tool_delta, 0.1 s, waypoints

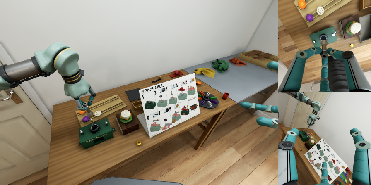R 314 205 229, -86 7 50, 50 -10 86, 142, tips 0 -82 147, 71 41 147, -71 41 147. L -246 390 386, -1 100 10, 80 -5 60, 17, tips 0 15 146, 15 -9 146, -15 -9 146. Base. Camera 667, 0 63 77, 100 0 0

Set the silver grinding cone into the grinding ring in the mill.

R500501501 L507497515506490503486t500491496i490506495m510506495 B500500500
